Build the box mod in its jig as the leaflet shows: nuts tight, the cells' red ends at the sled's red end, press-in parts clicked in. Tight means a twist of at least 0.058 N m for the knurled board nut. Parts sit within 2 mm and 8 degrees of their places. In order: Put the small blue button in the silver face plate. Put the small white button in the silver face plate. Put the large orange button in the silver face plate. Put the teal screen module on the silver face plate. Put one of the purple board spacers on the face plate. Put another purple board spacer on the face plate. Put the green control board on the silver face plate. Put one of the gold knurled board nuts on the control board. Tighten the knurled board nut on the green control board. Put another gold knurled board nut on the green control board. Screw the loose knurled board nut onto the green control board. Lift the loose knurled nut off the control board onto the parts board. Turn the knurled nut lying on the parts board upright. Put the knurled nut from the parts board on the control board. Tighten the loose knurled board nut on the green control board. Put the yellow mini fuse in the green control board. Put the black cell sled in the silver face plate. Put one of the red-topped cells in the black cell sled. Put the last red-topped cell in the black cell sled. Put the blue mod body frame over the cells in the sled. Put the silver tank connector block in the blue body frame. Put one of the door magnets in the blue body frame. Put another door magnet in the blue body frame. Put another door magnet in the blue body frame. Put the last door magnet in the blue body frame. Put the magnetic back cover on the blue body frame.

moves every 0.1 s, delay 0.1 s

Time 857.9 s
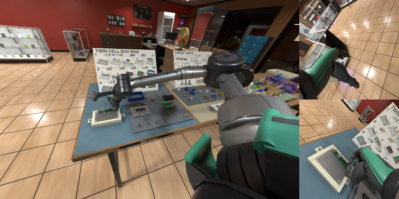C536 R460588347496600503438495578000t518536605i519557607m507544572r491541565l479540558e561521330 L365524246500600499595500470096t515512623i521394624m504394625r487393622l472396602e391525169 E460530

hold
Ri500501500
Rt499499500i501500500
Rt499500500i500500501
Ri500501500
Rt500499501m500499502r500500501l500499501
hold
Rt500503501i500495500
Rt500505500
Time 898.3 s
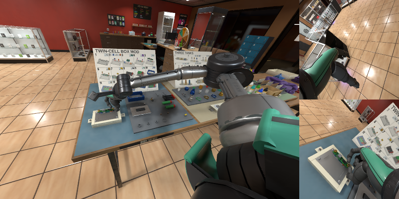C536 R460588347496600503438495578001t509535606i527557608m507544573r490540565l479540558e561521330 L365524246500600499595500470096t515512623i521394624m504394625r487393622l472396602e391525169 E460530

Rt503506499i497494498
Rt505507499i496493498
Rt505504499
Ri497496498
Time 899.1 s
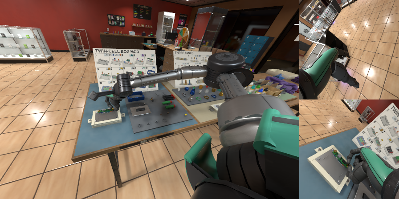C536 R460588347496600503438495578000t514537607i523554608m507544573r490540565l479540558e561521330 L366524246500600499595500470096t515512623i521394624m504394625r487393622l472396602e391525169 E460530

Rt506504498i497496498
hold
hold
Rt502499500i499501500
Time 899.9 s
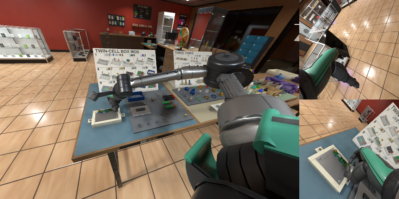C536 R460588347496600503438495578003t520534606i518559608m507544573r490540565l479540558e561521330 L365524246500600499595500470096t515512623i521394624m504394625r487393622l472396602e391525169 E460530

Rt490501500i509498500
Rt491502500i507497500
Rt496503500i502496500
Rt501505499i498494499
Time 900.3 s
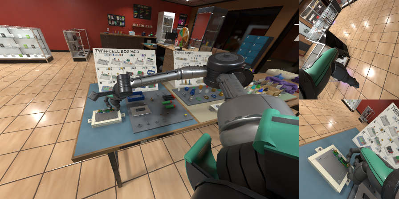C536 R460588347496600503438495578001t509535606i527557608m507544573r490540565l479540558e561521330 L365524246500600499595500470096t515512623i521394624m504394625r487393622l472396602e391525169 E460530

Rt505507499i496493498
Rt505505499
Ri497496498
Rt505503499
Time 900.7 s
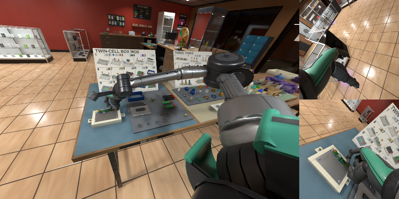C536 R460588347495600504438494578000t511538606i526553608m507544573r490540565l479540558e561521330 L366524246500600499595500470096t515512623i521394624m504394625r487393622l472396602e391525169 E460530

Rt505503498i496496497
Rt506503498i496496497
Ri496496497
Rt505504497i497496497
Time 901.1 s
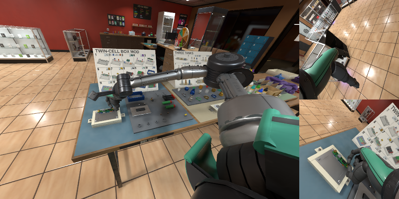C536 R460588347496600503438494578000t515536607i522555609m507544573r490540565l479540558e561521330 L366524246500600499595500470096t515512623i521394624m504394625r487393622l472396602e391525169 E460530

Rt505504498
hold
Rt503500500i499500500
Rt503498499i499503500
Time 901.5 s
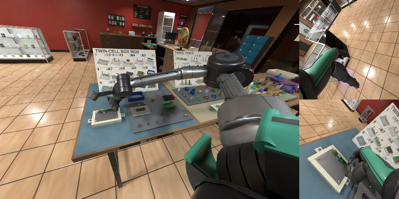C536 R460588347496600503438494578000t517536606i519555608m507544573r490540565l479540558e561521330 L366524246500600499595500470096t515512623i521394624m504394625r487393622l472396602e391525169 E460530

Rt503497499i499505500
Rt499497500i500504500
Rt494499500i504501500
Rt490501501i508498500
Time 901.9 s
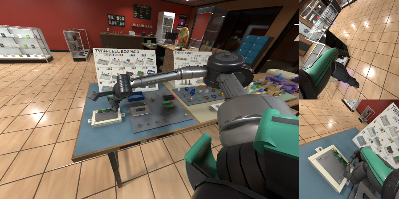C536 R460588347496600503438495578004t518533606i519560608m507544573r490540565l479540558e561521330 L366524246500600499595500470096t515512623i521394624m504394625r487393622l472396602e391525169 E460530

Rt490502500i508497500
Rt494503500i504496500
Rt500504499i500495499
Rt504506499i497493498
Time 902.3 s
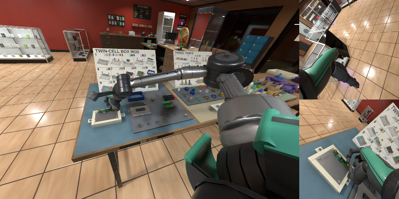C536 R460588347496600503438495578000t509536606i527555608m507544573r490540565l479540558e561521330 L365524246500600499595500470096t515512623i521394624m504394625r487393622l472396602e391525169 E460530

Rt505506499i496493498
Rt504504500i497496499
Rt505503499
Rt505503498i497497497
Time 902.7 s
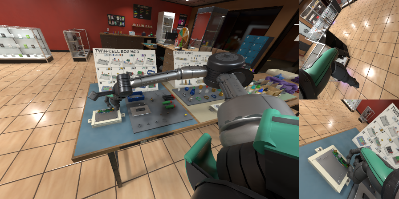C536 R460588347495600504438494578000t511538607i525553609m507544573r490540565l479540558e561521330 L366524246500600499595500470096t515512623i521394624m504394625r487393622l472396602e391525169 E460530

Rt506503498i497497497
Ri497497497
Rt506504497i497496497
Ri497496497
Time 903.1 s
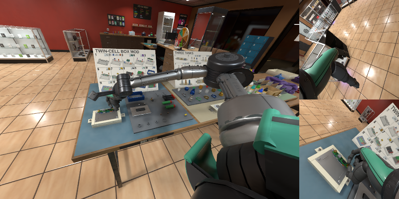C536 R460588347496600503438494578000t515536607i522555609m507544573r490540565l479540558e561521330 L366524246500600499595500470096t515512623i521394624m504394625r487393622l472396602e391525169 E460530

Rt504504497
Rt503504498i500495498
Rt502499500i500502500
Rt502497500i499504500
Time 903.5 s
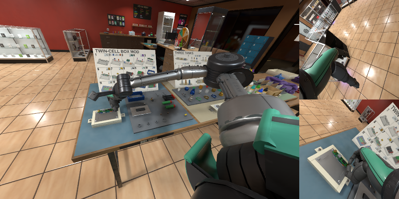C536 R460588347496600503438495578000t518536606i519555608m507544573r490540565l479540558e561521330 L366524246500600499595500470096t515512623i521394624m504394625r487393622l472396602e391525169 E460530

Rt501497500
Rt497498500i503503500
Rt492500500i507500500
Rt490501500i509497500
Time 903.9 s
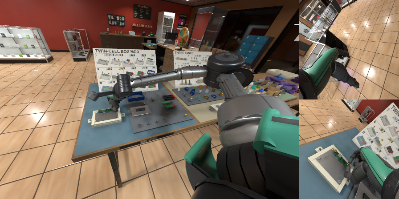C536 R460588347496600503438495578004t516533606i522559608m507544573r490540565l479540558e561521330 L366524246500600499595500470096t515512623i521394624m504394625r487393622l472396602e391525169 E460530

Rt492502500i506496500
Rt497504499i501495499
Rt502506499i497494498
Rt505507499i496493498
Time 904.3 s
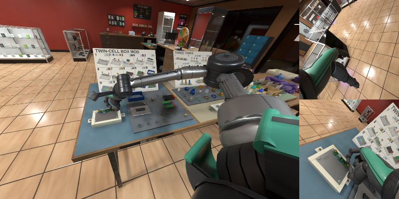C536 R460588347496600503438495578000t509536606i527555608m507544573r490540565l479540558e561521330 L366524246500600499595500470096t515512623i521394624m504394625r487393622l472396602e391525169 E460530

Rt505504500
Ri497496498
Rt505503498
Rt505503498i496497497
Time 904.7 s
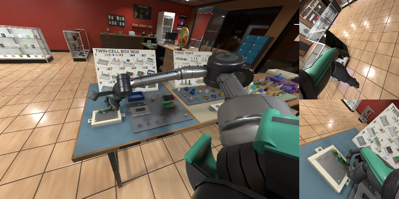C536 R460588347495600504438494578000t512537607i525553609m507544573r490540565l479540558e561521330 L365524246500600499595500470096t515512623i521394624m504394625r487393622l472396602e391525169 E460530

Rt505503497
Rt505504497i496497497
Rt506504498
hold
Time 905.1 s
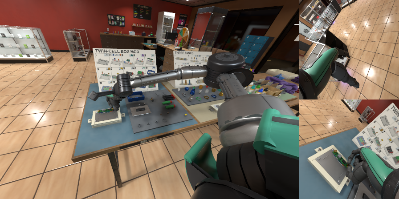C536 R460588347496600503438495578000t515536606i521555608m507544573r490540565l479540558e561521330 L366524246500600499595500470096t515512623i521394624m504394625r487393622l472396602e391525169 E460530

Rt504505498
Rt502499500i499500500
Rt502498499i499503500
Rt502497499i499504500
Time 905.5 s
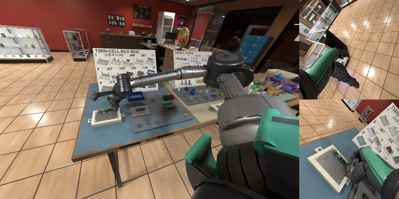C536 R460588347496600503438495578000t519536606i519556608m507544573r490540565l479540558e561521330 L365524246500600499595500470096t515512623i521394624m504394625r487393622l472396602e391525169 E460530

Rt498497500i501504500
Rt494499500i505501500
Rt490501501i508498500
Rt491502500i508497500
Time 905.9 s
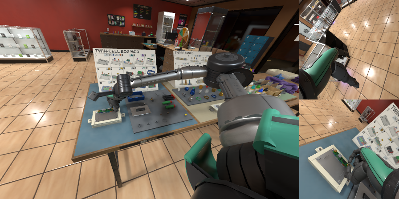C536 R460588347496600503438495578003t514534606i523559608m507544573r490540565l479540558e561521330 L366524246500600499595500470096t515512623i521394624m504394625r487393622l472396602e391525169 E460530

Rt495503500i504496500
Rt500505499i499494499
Rt504506499i496493498
Rt505505499i496494498
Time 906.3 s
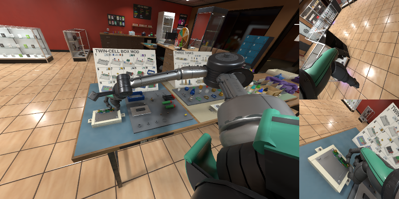C536 R460588347496600503438495578000t510538606i526553608m507544573r490540565l479540558e561521330 L366524246500600499595500470096t515512623i521394624m504394625r487393622l472396602e391525169 E460530

hold
Rt505503499
Ri497497497
Rt505503498i496497497
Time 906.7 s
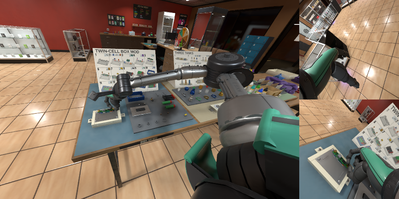C536 R460588347496600504438494578000t512537607i525553609m507544573r490540565l479540558e561521330 L366524246500600499595500470096t515512623i521394624m504394625r487393622l472396602e391525169 E460530

Rt506503497i496497497
Ri496496498
Rt506504498
hold
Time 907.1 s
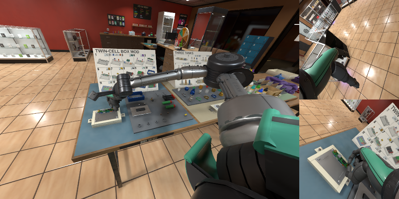C536 R460588347496600503438494578000t517536606i519555608m507544573r490540565l479540558e561521330 L365524246500600499595500470096t515512623i521394624m504394625r487393622l472396602e391525169 E460530

Rt502500500i499500500
Rt502498500i500502500
Rt502497499i499505499
Rt500497500i500504500
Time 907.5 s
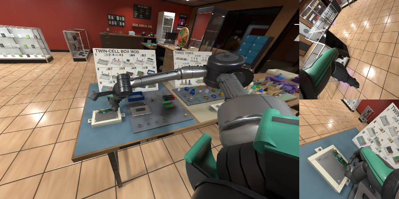C536 R460588347496600503438495578000t519535606i519556608m507544573r490540565l479540558e561521330 L365524246500600499595500470096t515512623i521394624m504394625r487393622l472396602e391525169 E460530

Rt495499500i503502500
Rt491500500i507499500
Rt490502500i509497500
Rt493503500i505496500
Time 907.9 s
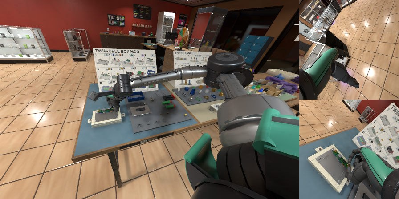C536 R460588347496600503438495578003t512534606i525558608m507544573r490540565l479540558e561521330 L366524246500600499595500470096t515512623i521394624m504394625r487393622l472396602e391525169 E460530

Rt499504499i501495499
Rt503506499i497494498
Rt505506499i496493498
Rt504504500i497496499
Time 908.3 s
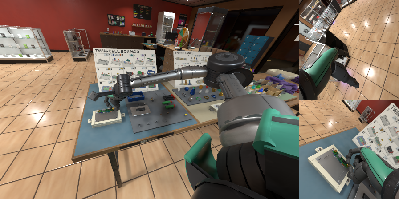C536 R460588347496600503438494578000t511538606i526553607m507544573r490540565l479540558e561521330 L366524246500600499595500470096t515512623i521394624m504394625r487393622l472396602e391525169 E460530

Rt504503499
Rt505503498i497497497
Rt505503498
Rt505503498i496496497
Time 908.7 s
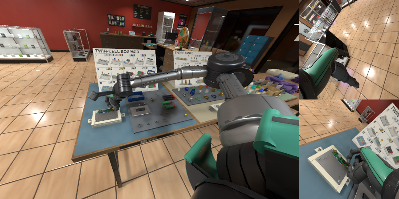C536 R460588347496600504438494578000t513537607i524554608m507544573r490540565l479540558e561521330 L365524246500600499595500470096t515512623i521394624m504394625r487393622l472396602e391525169 E460530

Rt505503498i496496498
Rt506504498
hold
hold
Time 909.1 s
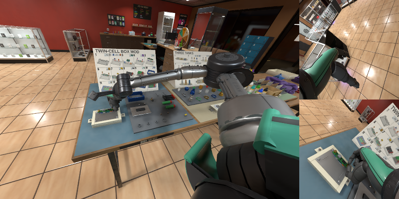C536 R460588347496600504438494578000t517536607i519555609m507544573r490540565l479540558e561521330 L366524246500600499595500470096t515512623i521394624m504394625r487393622l472396602e391525169 E460530

Rt502499499i499501499
Rt502498499i499504500
Rt501497499i499505500
Rt498498500i502504500
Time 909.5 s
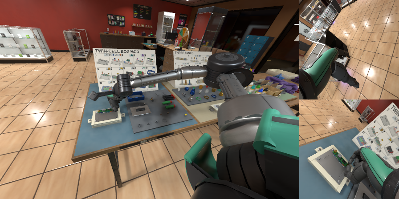C536 R460588347496600503438495578001t519535606i518557608m507544573r490540565l479540558e561521330 L365524246500600499595500470096t515512623i521394624m504394625r487393622l472396602e391525169 E460530

Rt493499500i506500500
Rt490501501i509497500
Rt491502500
Rt496503500i502496499
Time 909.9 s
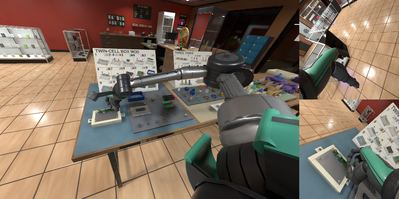C536 R460588347496600503438495578002t510534606i527557608m507544573r490540565l479540558e561521330 L365524246500600499595500470096t515512623i521394624m504394625r487393622l472396602e391525169 E460530

Rt501505499i498494499
Rt505507499i496493498
Rt505505499
hold
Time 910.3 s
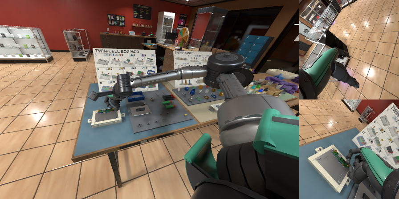C536 R460588347496600504438494578000t510538606i525553608m507544573r490540565l479540558e561521330 L366524246500600499595500470096t515512623i521394624m504394625r487393622l472396602e391525169 E460530

Rt505503499i497496498
Rt505503498
Rt505503498i496496497
Rt505503497i496496497
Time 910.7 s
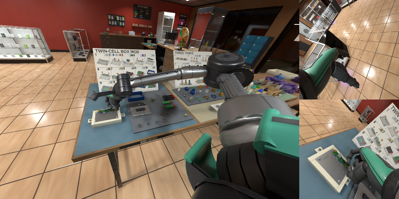C536 R460588347495600504438494578000t514537607i523554609m507544573r490540565l479540558e561521330 L365524246500600499595500470096t515512623i521394624m504394625r487393622l472396602e391525169 E460530

Rt505504497
Rt505504497
Rt505505498i499496498
Rt503500500i499500500
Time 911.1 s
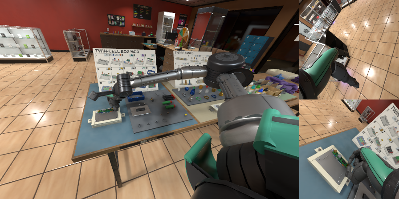C536 R460588347496600504438494578000t517535606i519555608m507544573r490540565l479540558e561521330 L366524246500600499595500470096t515512623i521394624m504394625r487393622l472396602e391525169 E460530

Rt503499500i499503500
Rt502497499i499505499
Rt499497500i500504500
Rt494499500i504502500
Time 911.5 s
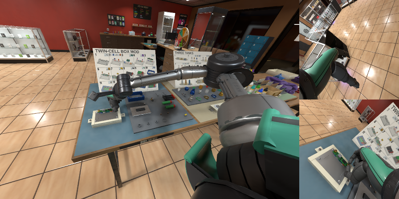C536 R460588347496600503438495578004t520533606i518559608m507544573r490540565l479540558e561521330 L365524246500600499595500470096t515512623i521394624m504394625r487393622l472396602e391525169 E460530

Rt490501500i508498500
Rt490502500i508497500
Rt494503500i504496500
Rt500504499i500495499
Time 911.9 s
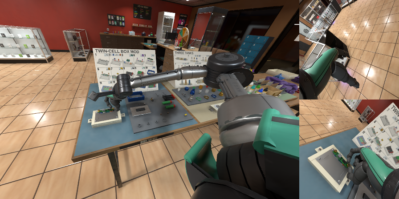C536 R460588347496600503438495578001t509535606i527557608m507544573r490540565l479540558e561521330 L365524246500600499595500470096t515512623i521394624m504394625r487393622l472396602e391525169 E460530

Rt504506499i497493498
Rt505506499i496493498
Rt504504500i497496499
Rt505503499
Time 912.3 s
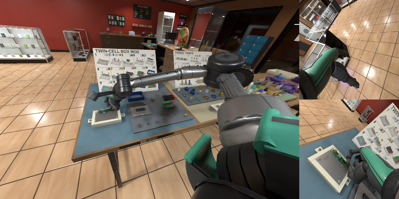C536 R460588347495600504438494578000t510538606i525553608m507544573r490540565l479540558e561521330 L366524246500600499595500470096t515512623i521394624m504394625r487393622l472396602e391525169 E460530

Ri497496497
Rt506503498i497496497
Rt506503497i496496497
Rt506504497
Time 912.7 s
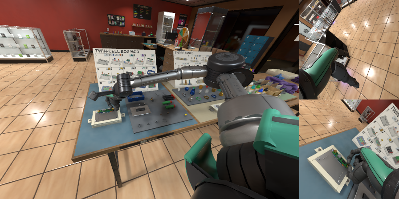C536 R460588347495600504438494578000t513536607i523554609m507544573r490540565l479540558e561521330 L366524246500600499595500470096t515512623i521394624m504394625r487393622l472396602e391525169 E460530

Rt505504497i497496497
Rt505505498
Ri500496498
Rt503499500i500502500
